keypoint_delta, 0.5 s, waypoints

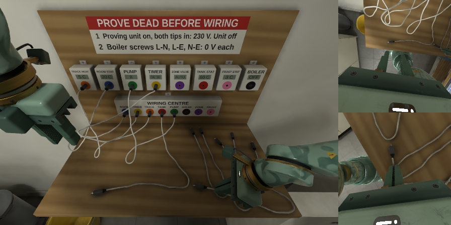R 153 453 192, -42 89 15, 33 0 94, 3. L -214 225 196, 3 99 13, 100 -2 -9, 30. Base. Head 0 39. Camera 592, 0 63 78, 100 0 0

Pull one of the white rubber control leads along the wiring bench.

R498521494495500465497500504 L499500500 B500500500 E501500
